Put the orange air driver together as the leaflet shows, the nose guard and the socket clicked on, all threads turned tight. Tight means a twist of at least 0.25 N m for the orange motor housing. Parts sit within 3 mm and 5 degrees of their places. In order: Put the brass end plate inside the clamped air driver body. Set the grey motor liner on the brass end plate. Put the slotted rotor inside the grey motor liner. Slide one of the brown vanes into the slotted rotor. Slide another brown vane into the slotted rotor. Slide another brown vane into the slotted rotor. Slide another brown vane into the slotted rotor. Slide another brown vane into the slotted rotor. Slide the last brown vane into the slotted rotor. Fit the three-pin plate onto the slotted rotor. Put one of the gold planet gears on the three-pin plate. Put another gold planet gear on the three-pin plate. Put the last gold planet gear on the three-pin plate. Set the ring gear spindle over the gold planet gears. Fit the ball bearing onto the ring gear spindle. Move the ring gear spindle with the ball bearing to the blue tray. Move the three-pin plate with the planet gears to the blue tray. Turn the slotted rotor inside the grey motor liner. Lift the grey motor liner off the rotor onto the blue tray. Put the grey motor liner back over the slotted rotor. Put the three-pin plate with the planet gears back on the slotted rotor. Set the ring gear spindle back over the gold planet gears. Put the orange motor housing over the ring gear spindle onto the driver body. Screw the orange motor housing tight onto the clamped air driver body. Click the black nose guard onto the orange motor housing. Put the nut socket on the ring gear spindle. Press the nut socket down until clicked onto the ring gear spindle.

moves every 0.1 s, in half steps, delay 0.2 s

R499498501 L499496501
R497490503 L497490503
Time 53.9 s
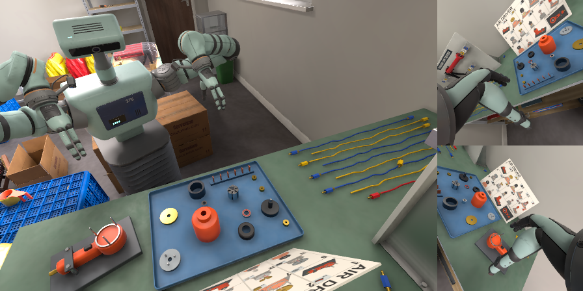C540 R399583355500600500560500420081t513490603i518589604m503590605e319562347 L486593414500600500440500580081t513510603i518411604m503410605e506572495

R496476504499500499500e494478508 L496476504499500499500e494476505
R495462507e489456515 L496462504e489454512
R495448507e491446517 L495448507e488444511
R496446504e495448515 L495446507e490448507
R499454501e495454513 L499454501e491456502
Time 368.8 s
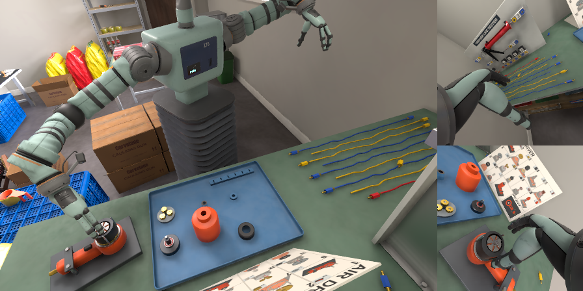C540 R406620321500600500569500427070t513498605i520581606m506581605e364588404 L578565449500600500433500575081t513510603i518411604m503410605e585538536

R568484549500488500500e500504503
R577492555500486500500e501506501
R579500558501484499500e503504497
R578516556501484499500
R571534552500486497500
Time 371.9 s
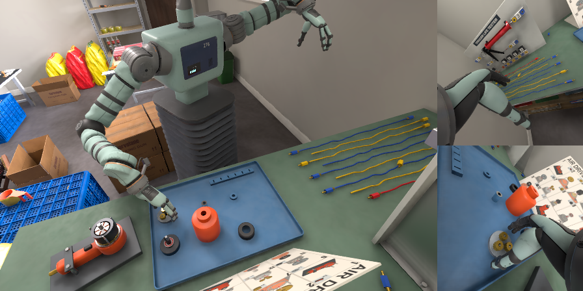C540 R441649345500600500584500445071t513497605i520581606m506581605e372606409 L578565449500600500433500575081t513510603i518411604m503410605e585538536

hold
R499500501
R499500501500500500500
hold
Rt500503500i500499500m500497500
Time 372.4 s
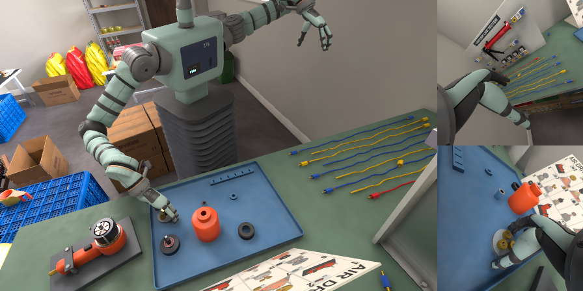C540 R441652345500600500584500445071t513497605i520581606m506581605e372608410 L578565449500600500433500575081t513510603i518411604m503410605e585538536

R499498501t500505500i500497500m500495500
hold
Rt500504500i500497499m500495500
R500496503t500505500i500497499m500495500
Ri500496500m500495500
Rt500504500i500494500m500495500
Rt500504500i500494500m500495500
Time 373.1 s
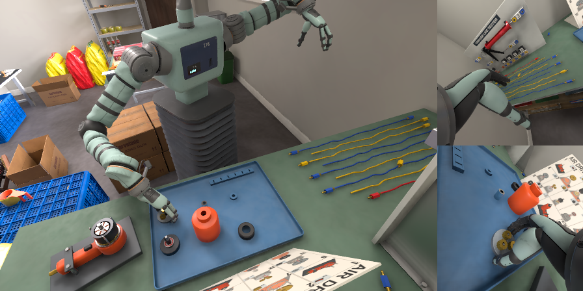C540 R441651345500600500584500445059t513504605i520576605m506575605e372608410 L578565449500600500433500575081t513510603i518411604m503410605e585538536

Rt500504500i500495500m500495500
Rt499500500i500499500m499500500
R499498501t500505500i500498500m500498500
Rt500511500i500496500m500496500
Rt501514499i499494500m500495499
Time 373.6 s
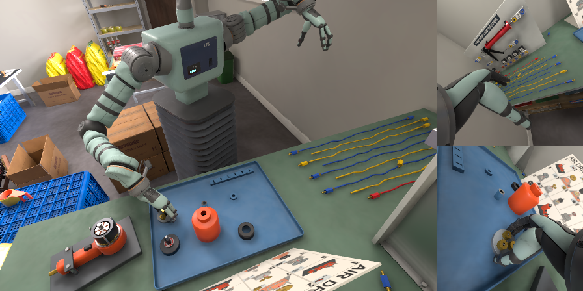C540 R441651345500600500584500445053t513505605i520571605m505571605e372608410 L578565449500600500433500575081t513510603i518411604m503410605e585538536

Rm500494499
Ri499493500m500493499
Rt501512499i499492500
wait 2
R500476503
R500452503
R499428501e487468482
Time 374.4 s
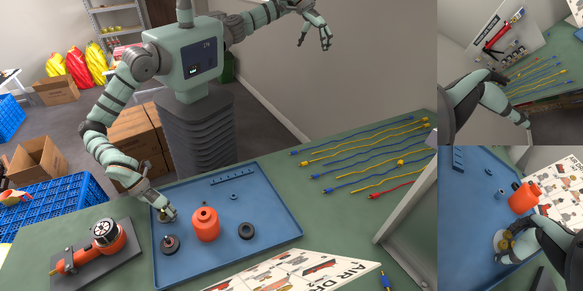C540 R441651345500600500584500445050t513508605i520570606m505570605e372608410 L578565449500600500433500575081t513510603i518411604m503410605e585538536

R499410501
R494402500
R486400494
R470408482
R452424471e488456489
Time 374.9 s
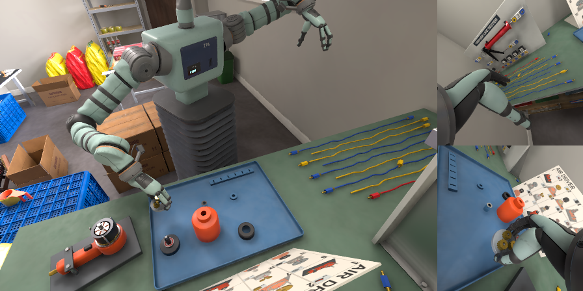C540 R441632344500600500584500445050t513507605i520570606m505570605e368597405 L578565449500600500433500575081t513510603i518411604m503410605e585538536

R435446459500498500500e493480498
R423468451e496488498
R418486448
R418498448
R424506452
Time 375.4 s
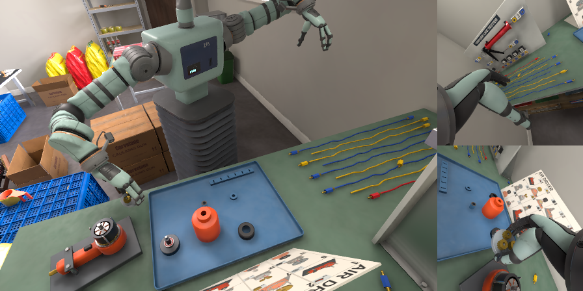C540 R427615335500600500584500446050t513507605i520570606m505570605e364587403 L578565449500600500433500575081t513510603i518411604m503410605e585538536

R434512460499500501500
R457522474
R479528489
R493518498
hold
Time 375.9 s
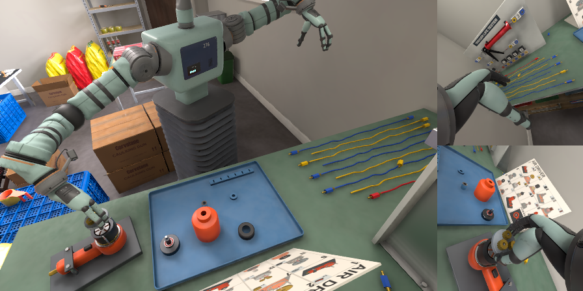C540 R408618323501600500584499446050t513507605i520570606m505570605e366587401 L578565448500600500433500575081t513510603i518411604m503410605e585538536

Rt500513499
hold
hold
hold
R501494504
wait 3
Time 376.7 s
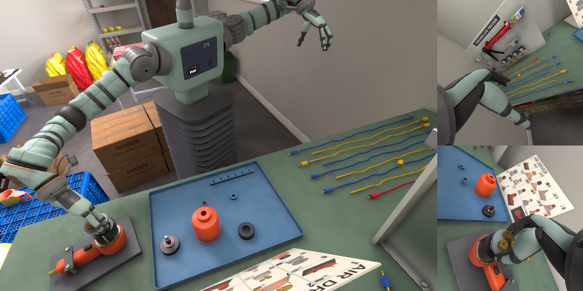C540 R407621322500600500584500446050t513508605i520570606m505570605e366589401 L578565448500600500433500575081t513510603i518411604m503410605e585538536

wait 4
R501498504503500497500
R501500504
hold
R500498503
R500500503
R500500503
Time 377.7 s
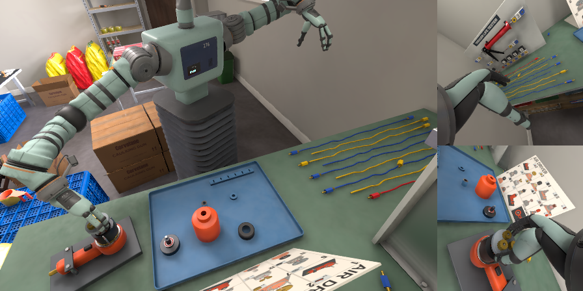C540 R408621322501600501584500446050t513508605i520570606m505570605e366589401 L578565448500600500433500575081t513510603i518411604m503410605e585538536

R500500503
R500500503
R500504503
R501506504
R501504504
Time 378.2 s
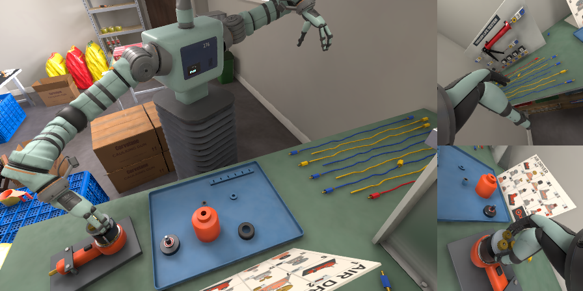C540 R408622322501600501584500446050t513508605i520570606m505570605e367590401 L578565449500600500433500575081t513510603i518411604m503410605e585538536

R500502503
R500500503
R500500503
R500500503
R500500503
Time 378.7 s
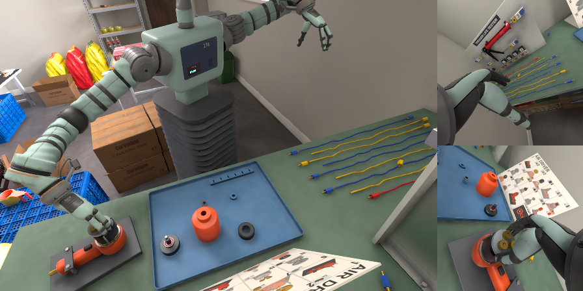C540 R408625322501600501584500446050t513508605i520570606m505570605e367591402 L578565448500600500433500575081t513510603i518411604m503410605e585538536

R500502503
R500502503
hold
R500496503
hold
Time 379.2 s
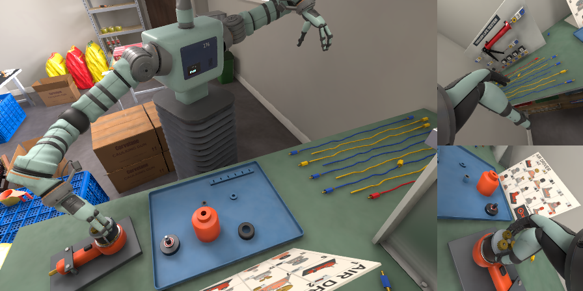C540 R408626322501600501584500446050t513508605i520570606m505570605e367592402 L578565448500600500433500575081t513510603i518411604m503410605e585538536

hold
Rt500506500i500497500m500497500
Rt500501500i500499500m500499500
Rt500499500i500501500m500501500
Rt500498500i500502500m500502500
Rt500498500i500502500m500502500
Rt500497500i500503500m500503500
Rt500493500i500507500m500507500
Rt500494500
Rt500496500m500505500
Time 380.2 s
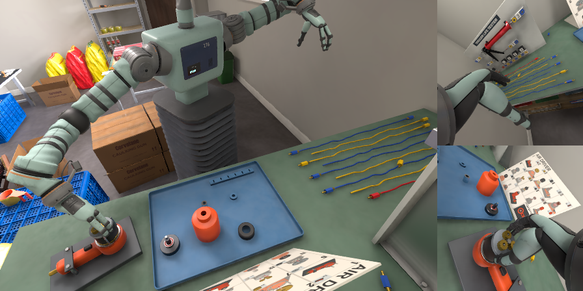C540 R408626322501600501584500446056t513505605i520573606m505573605e367592402 L578565449500600500433500575081t513510603i518411604m503410605e585538536

hold
R500488503
R500474503
R500466503
R501466504
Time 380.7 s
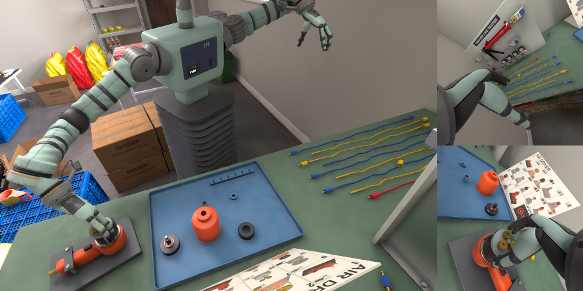C540 R408626322501600501584500446068t513499605i520579606m506579605e367591402 L578565449500600500433500575081t513510603i518411604m503410605e585538536

R501472504
hold
hold
hold
R518484499500504500500t500499500i500501500m500501500
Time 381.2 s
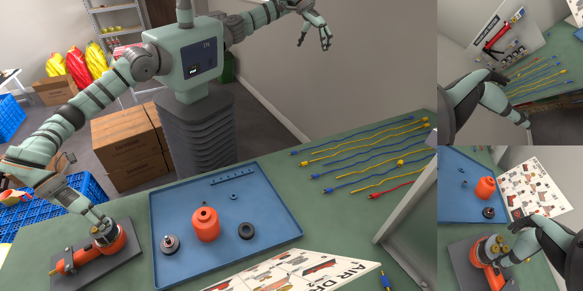C540 R408619323501600501584500446068t513499605i520579606m506580605e366587401 L578565449500600500433500575081t513510603i518411604m503410605e585538536

R540474499500508500500
R565478498500512500500e515494481
R584486494500516500500e523498474
R597492493497518500500e528496469
R599504494497518500500e534500466
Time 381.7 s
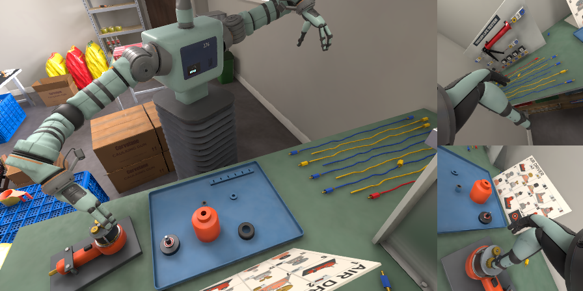C540 R416616322501600502581500441070t512498605i520580606m506580605e367586398 L578565449500600500433500575081t513510603i518411604m503410605e585538536

R594520493499516501500e543510464
R584540494500516500500e547528471
R560560497499514499500e539542486
R535570500497510500500e528548501
R515564502
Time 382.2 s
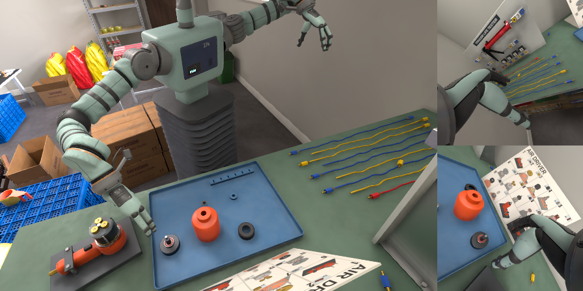C540 R441621319500600501570501429070t512498605i520580606m506580605e378588390 L578565449500600500433500575081t513510603i518411604m503410605e585538536

R503546503499502499500
R498524504
R500506503
hold
hold
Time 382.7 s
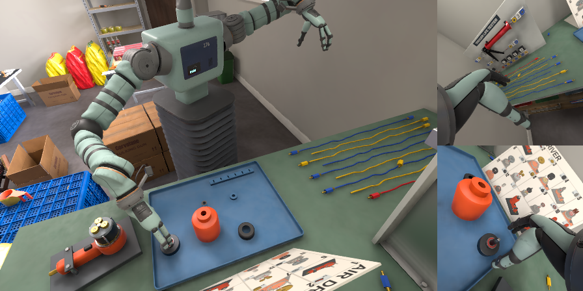C540 R446636319500600500566500425070t512498605i520580606m506580605e382596391 L578565449500600500433500575081t513510603i518411604m503410605e585538536

hold
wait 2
R506500503500514500500
R513504502500526500500
R513510502500528500500
R511518503500524500500
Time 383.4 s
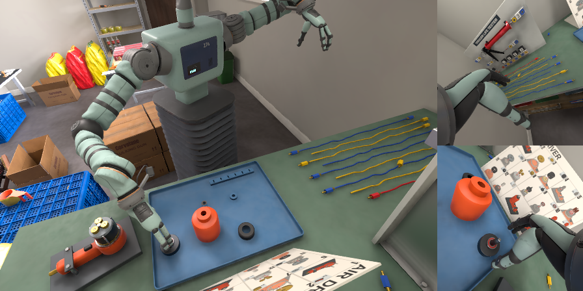C540 R447636319500600500563500423070t512498605i520580606m506580605e382597391 L578565449500600500433500575081t513510603i518411604m503410605e585538536

R506530503500514500500
R500538503
R497540503
R500538503
R500528503
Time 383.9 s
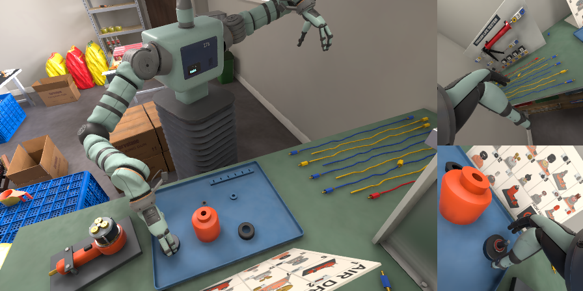C540 R449643319500600500549500413070t512498605i520580606m506580605e385601392 L578565449500600500433500575081t513510603i518411604m503410605e585538536

R500516503
R499506501
hold
hold
Rt500502500i500499500m500497500
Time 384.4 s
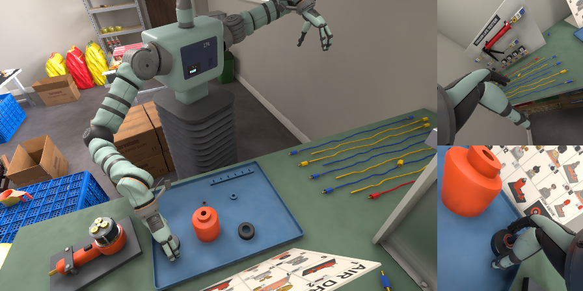C540 R449651319500600500549500413070t512498605i520580606m506580605e387605393 L578565449500600500433500575081t513510603i518411604m503410605e585538536

Rt500505500i500497500m500495500
Ri500496500
Rt500504500m500495500
Rt500504500i500497500m500495500
Rt500504500i500497500m500495500
Rt500504500i500496500m500495500
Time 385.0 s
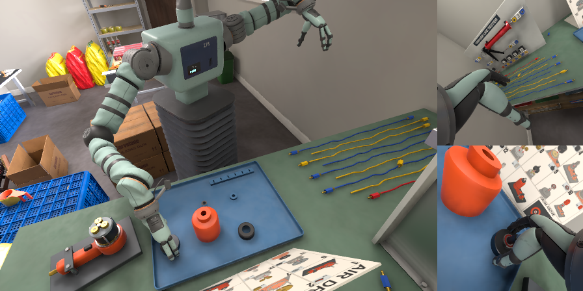C540 R449651319500600500549500413060t513503605i520576606m506575605e387605393 L578565449500600500433500575081t513510603i518411604m503410605e585538536

Rt500504500m500495500
Rt500504500i500496500m500498500
Rt500499500i500496500m500501500
Ri500496500
Rt499500500i500501500m500499500
Rt500509500i499498500m500495499
Rt501518498i499493499m500491498
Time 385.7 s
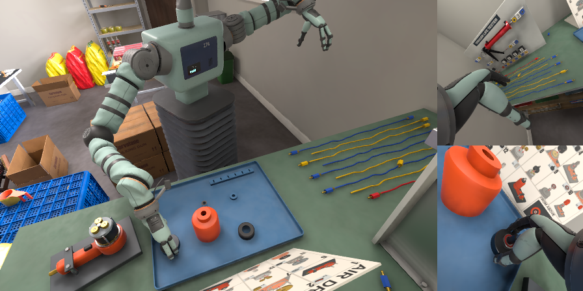C540 R449651319500600500549500413053t513505605i520570606m505571606e387605393 L578565449500600500433500575081t513510603i518411604m503410605e585538536

Rt502524497i499490499m500489498
Rt501522497i499490499m500489498
Rt501523496i499488498m500487497
R500496503
Ri499489499
R500492503
R500472503
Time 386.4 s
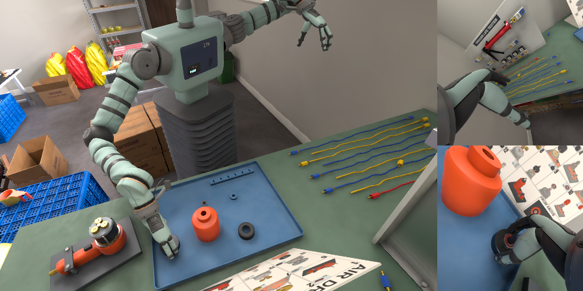C540 R449651319500600500549500413048t513508604i520569605m506569605e387605393 L578565449500600500433500575081t513510603i518411604m503410605e585538536

R499448501
R499426501
R500408503
R493398504500502500500e487458482
R483398505
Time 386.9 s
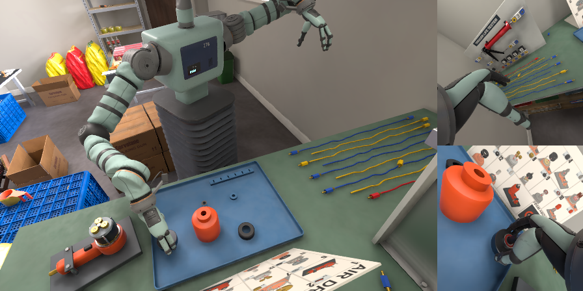C540 R449642319500600500549500413048t513508604i520569605m506569605e385600391 L578565448500600500433500575081t513510603i518411604m503410605e585538536

R462408505
R439422507500502500500
R419446509
R406468510500502500500
R399486508500504500500e457498545
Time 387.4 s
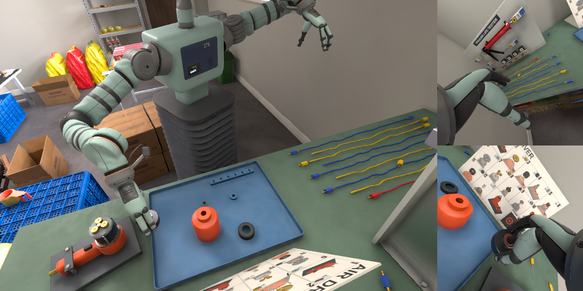C540 R441617320500600500548500412048t513508604i520569605m506569605e376587390 L578565448500600500433500575081t513510603i518411604m503410605e585538536

R399496508e464512546
R406506510500504503500
R419514509
R446522506
R474526504500502500500
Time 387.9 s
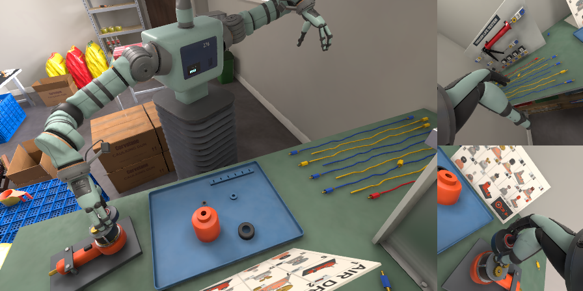C540 R415614322500600500546500411048t513508604i520569605m506569605e364586402 L578565449500600500433500575081t513510603i518411604m503410605e585538536

R491516502
hold
hold
hold
hold
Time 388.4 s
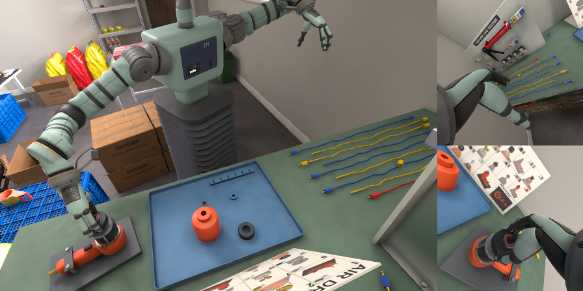C540 R407620322500600500545500411048t513508604i520569605m506569605e363590406 L578565448500600500433500575081t513510603i518411604m503410605e585538536

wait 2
R500496503500498500500
R501496504500492500500
R501496504500490497500
R500496503500490497500
R500496503499492499500
R501498501
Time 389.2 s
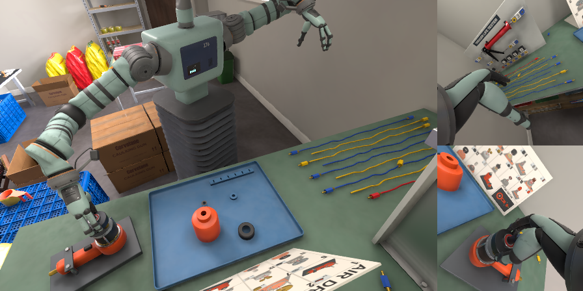C540 R408620322501600500549500413048t513508604i520569605m506569605e363590406 L578565448500600500433500575081t513510603i518411604m503410605e585538536

R500500503
hold
R501498504
R501500504
R500502503
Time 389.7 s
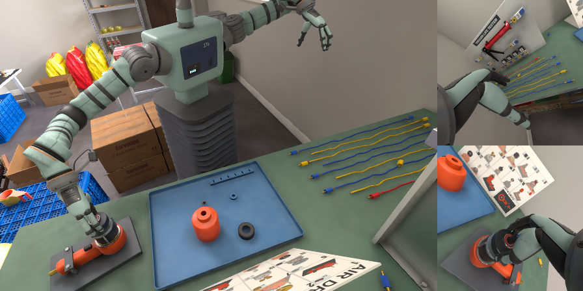C540 R407621322502600500552499414048t513508604i520569605m506569605e363591407 L578565448500600500433500575081t513510603i518411604m503410605e585538536

R500504503
R501504501
R500502503
R500500503
hold
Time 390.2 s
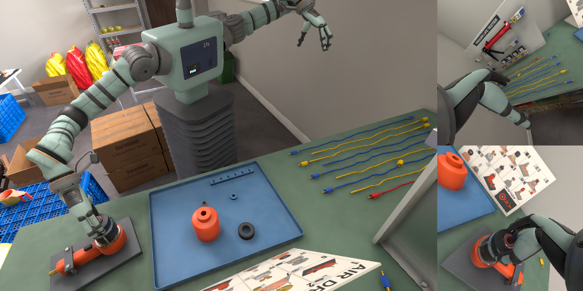C540 R408623322502600500552499414048t513508604i520569605m506569605e364592407 L578565448500600500433500575081t513510603i518411604m503410605e585538536

hold
hold
R500494503500504500500
R500494503500506500500
R501494504500508500500
hold
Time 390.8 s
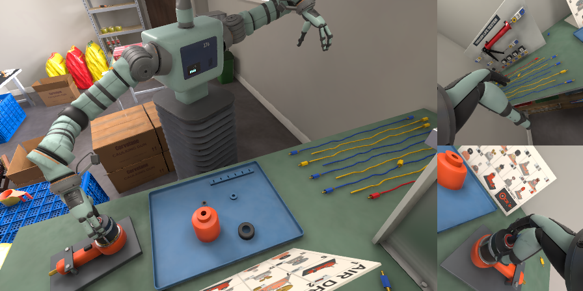C540 R408624322502600500551499414048t513508604i520569605m506569605e364592407 L578565448500600500433500575081t513510603i518411604m503410605e585538536

R500496503
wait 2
Rt500517498i499492499m499490498
Rt500506500i500497500m500497500
Rt500499500i500501500m500501500
Rt500499500
Rt500499500i500502500m500502500
Rt500498500i500502500m500502500
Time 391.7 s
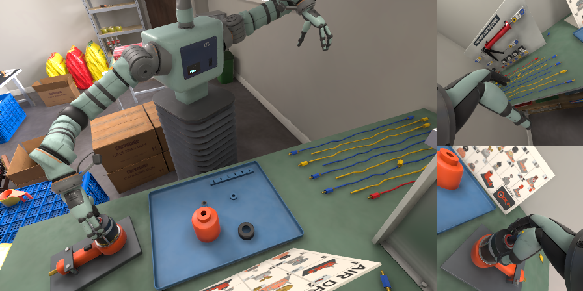C540 R408624322502600500548499412051t512507604i520570605m505570605e363592407 L578565449500600500433500575081t513510603i518411604m503410605e585538536

Rt500495500i500506500m500506500
Rt500493500i500508500m500508500
Rt500495500i500506500m500506500
hold
R500492503
R503472503
R510454505500498500500
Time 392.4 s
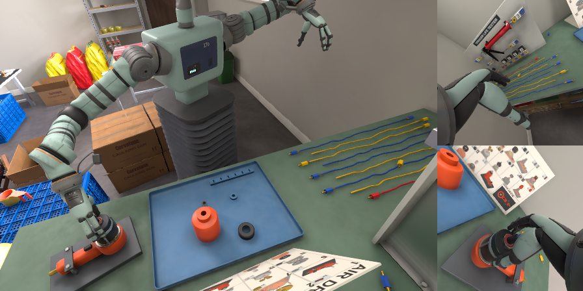C540 R408624322502600500548499412066t512500605i520579605m506579605e363592407 L578565449500600500433500575081t513510603i518411604m503410605e585538536

R541456506500490500500
R576468509500484500500
R596482510500480500500e527494462
R603492512500478500500e535500458
R606494512500478500500e540500455
